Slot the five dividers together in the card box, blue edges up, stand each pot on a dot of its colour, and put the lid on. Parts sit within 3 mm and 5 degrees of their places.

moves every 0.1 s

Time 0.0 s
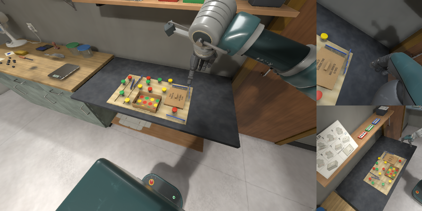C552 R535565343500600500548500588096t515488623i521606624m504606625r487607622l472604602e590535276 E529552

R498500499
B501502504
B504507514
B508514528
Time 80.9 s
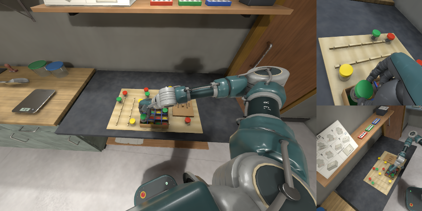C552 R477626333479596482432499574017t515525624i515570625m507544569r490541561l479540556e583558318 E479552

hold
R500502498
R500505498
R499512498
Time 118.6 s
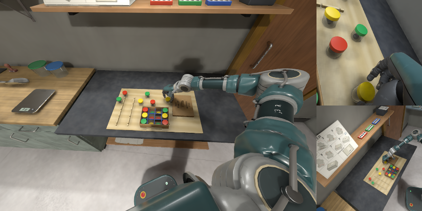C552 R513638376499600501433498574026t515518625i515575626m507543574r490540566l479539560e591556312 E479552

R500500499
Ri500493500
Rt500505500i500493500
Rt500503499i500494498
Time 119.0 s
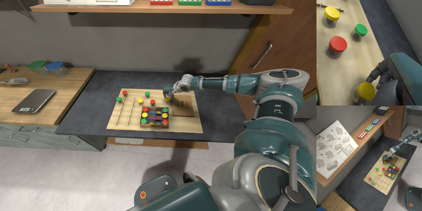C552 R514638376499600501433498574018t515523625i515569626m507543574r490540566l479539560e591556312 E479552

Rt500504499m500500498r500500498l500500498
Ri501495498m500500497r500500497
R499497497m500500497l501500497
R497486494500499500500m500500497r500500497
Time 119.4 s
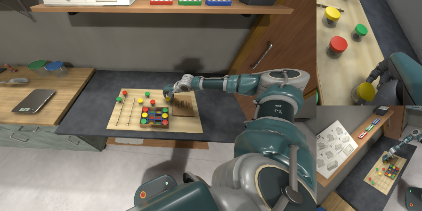C552 R514637375499600501433499574018t515522624i515568625m507543571r490540563l479539557e591556312 E479552

R493474489500497500500
R486465479500493500500m500501498r499501498l500501498
R478465468500490500500
R473477460500487500500e502492497
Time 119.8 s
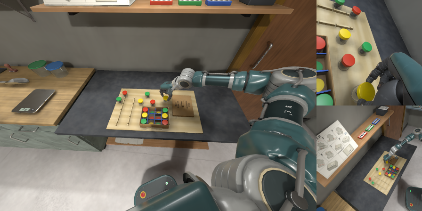C552 R508625368499600501427498568018t515522624i515568625m507544569r490541561l479540555e594553309 E479552

R470492457500486500500e498495502
R473503462500489500500
R479506470500493500500
R489504482500496500500
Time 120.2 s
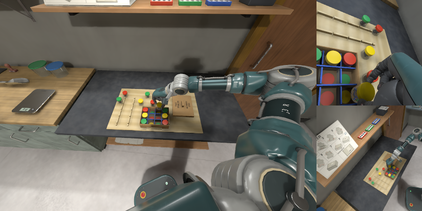C552 R498625353499600501417498556019t515522624i515568625m507544569r490541561l479540555e592553311 E479552

hold
hold
hold
R499503499499500500500
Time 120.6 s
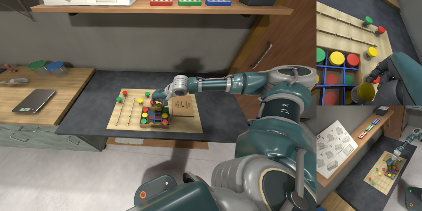C552 R497625351499600501416498554019t515522624i515568625m507544569r490541561l479540555e592553311 E479552

R499507499
R499514499
R499519498
R499520498
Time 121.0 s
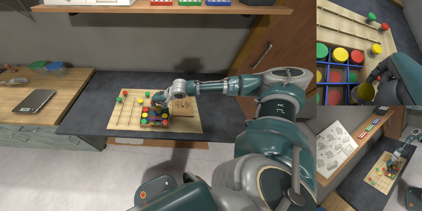C552 R497632351499600500416499554019t515522624i515568625m507544569r490541561l479540555e591555312 E479552

R499518498
R499514498
R499509498
R499504499
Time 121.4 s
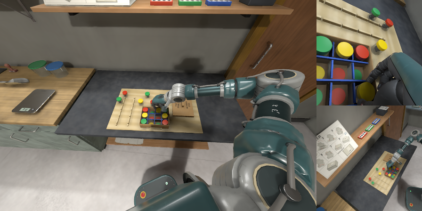C552 R497637351499600500416499554019t515522624i515568625m507544569r490541561l479540555e590558313 E479552

hold
hold
R499500499500499500500t501504500i500497500
R499500499500498500500t500501500i500499500
Rt500499500i500501500
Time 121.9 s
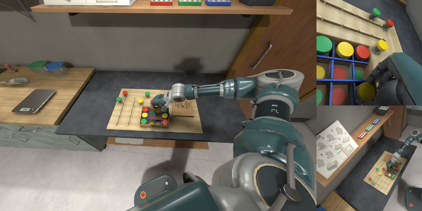C552 R497637351499600500416499554019t515522625i515568625m507544569r490541561l479540555e590558313 E479552

Rt500499500i500501500
Rt500498500i500502500
R500499498t500497500i500503500
R500497498t500494500i500507500m500500501r500500501l500500501
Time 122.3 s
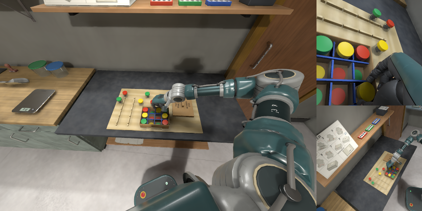C552 R497637351499600500415499553022t515520625i515570625m507544569r490541561l479540555e590558313 E479552

R500493498t500491500i500510500m500500503r500500502l500500502
R499483499t500494500m500499504r500499503
R495474502m500499504r500499503l500500502e502487500
R482477512i500502500r500500502
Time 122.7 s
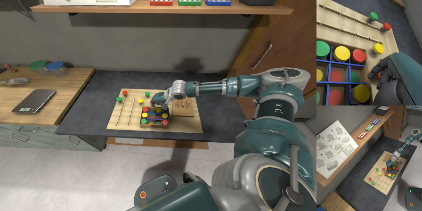C552 R496631351499600500415499553034t515513625i515580625m507543573r490540564l478540557e590555312 E479552

R466485522500501500500r500500502l500500501
R456494529r500500502
R454498531l501499501
R456501530501501500500e455501525
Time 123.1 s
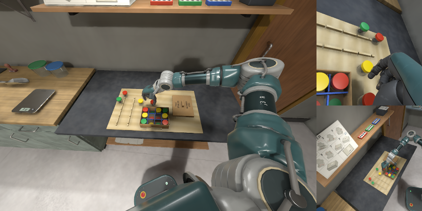C552 R481627362499600500416499554034t515512625i515581625m507543574r490540566l478540558e575553323 E479552

R459504527e456502520
R468511521l500499501
R479516513
R490511506
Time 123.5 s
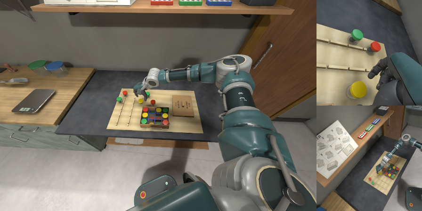C552 R468630371499600500416499554034t515513625i515581625m507543574r490540566l479539559e560556329 E479552

R497504501
hold
hold
R499505498t500503500i500497500
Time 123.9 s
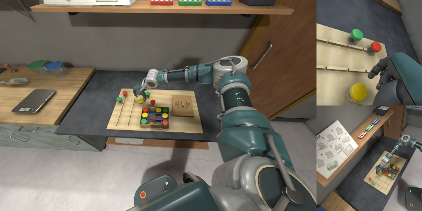C552 R466632373498600501416498554034t515513625i515581625m507543574r490540566l478539560e559556330 E479552

R499511498t500505500i500495500
R499514498i500495500
R500511498t500504500i500495500
R500506498t500504500i500495500
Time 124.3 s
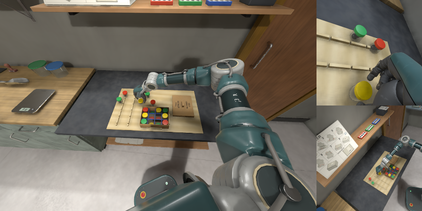C552 R466637372499600501416498554027t515517625i515575625m507543574r490540566l478539560e558559330 E479552

Rt500504500i500495500
Rt500505500i500495500
Rt500505500i500495500m499500501
Rt500505500i500495500
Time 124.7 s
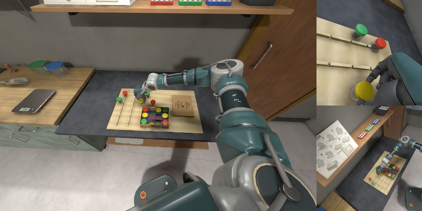C552 R466638372498600501416498554020t515522625i515570626m507543574r490540566l478539560e558559330 E479552

Rt500502499i500498499
Rt500505499i500495499m500501498r500501498l501501499
R499497499m500500497r500500497l501501498
R499485499i500495499l501500497
R500471497m500500497r500500497l500500497e506484499
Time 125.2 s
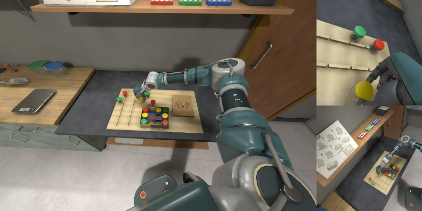C552 R466634372498600501416498554018t515523625i515569625m506543571r490540564l479539557e559558329 E479552

R505459489e514478497
R510456478e523478492
R516468464m500500498r500501498l500501499e528485489
R521486452e532493486
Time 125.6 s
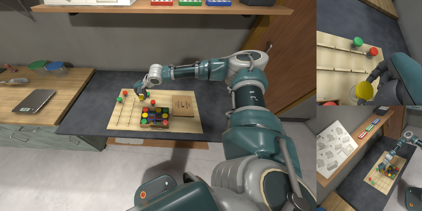C552 R472620362498600501416498554018t515523625i515569625m506544569r490541561l478540555e568550327 E479552

R524497447e535501483
R524500446e534502482
R523506449
R520510454
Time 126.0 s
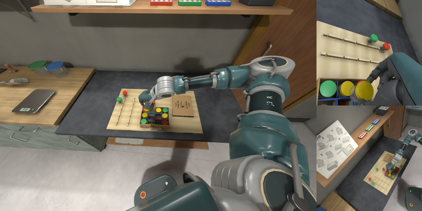C552 R480620343498600501416498554018t515523625i515569625m506543568r490541560l478540555e581551320 E479552

R516515461
R512513470500500500500
R506508483
hold
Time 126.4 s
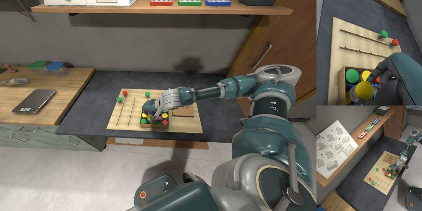C552 R486626331498600501416498554018t515523625i515569625m506543568r490541560l478540555e587555316 E479552

hold
R499500499
hold
R500503498
R500507498499500499500
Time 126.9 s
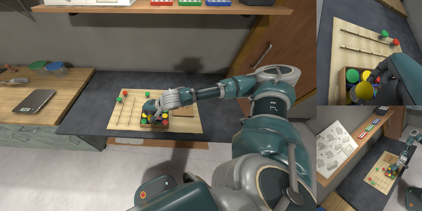C552 R486626331498600501416498554018t515523625i515569625m506543568r490541560l478540555e587556316 E479552

R500513498
R499518498
R499521498e496509502
R499519499e497507502
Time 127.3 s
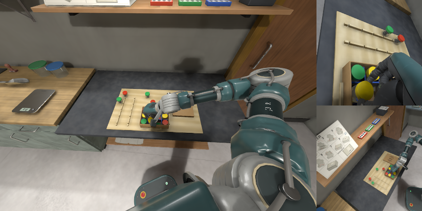C552 R486633330499600500416500554018t515523625i515569625m506543568r490541560l478540555e585559317 E479552

R500514499e498505501
R500509499
R499504499
hold
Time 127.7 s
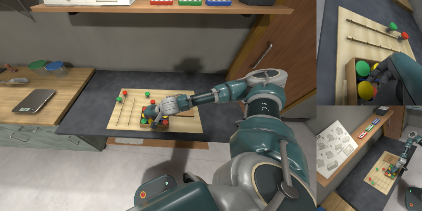C552 R486637331499600500416499554018t515523625i515568625m506543568r490541560l478540555e584560317 E479552

hold
R500500498500499500500t500504499i501497499
R500500498500498500500t500501500i500499500
Rt500499500i500501500
R499500499t500498500i500501500
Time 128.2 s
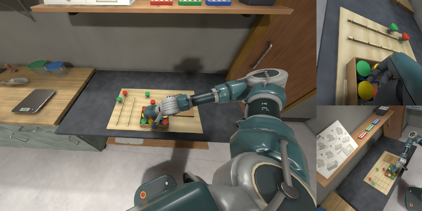C552 R486637331499600500415499553019t515522625i515569625m506543568r490541560l478540555e585560317 E479552

R499500500t500498500i500502500
Rt500498500i500503500
R500499500t500498500
R500495499t500499500i499503500
